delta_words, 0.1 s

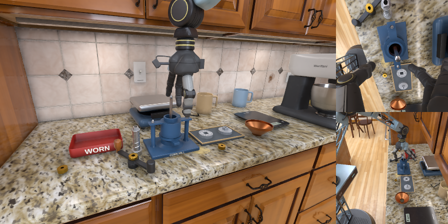R 53 155 547, 0 100 0, -16 0 99, 88, tips 0 -57 176, 30 125 157, 0 55 178, -30 125 157. Camera 1234, 0 31 95, 100 -2 0

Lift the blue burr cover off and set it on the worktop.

R left 30 down 9 away 3 ccw 10 open 1t500500500i500500499r500501499
